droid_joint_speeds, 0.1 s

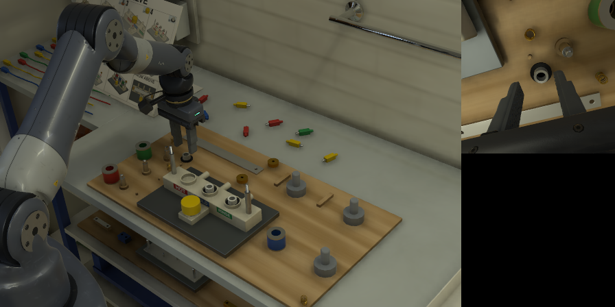R joints -28 65 55 0 59 20, 584 282 816, 1 0 -100, -14 99 0, 39. Torso joints 500. Base. Camera -160 -925 1768, 48 66 -57, 78 -62 -7

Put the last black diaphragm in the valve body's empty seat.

[0.00, 0.00, 0.00, 0.00, 0.00, 0.00, 0.64, 0.000, 0.000, 0.000, 0.00]
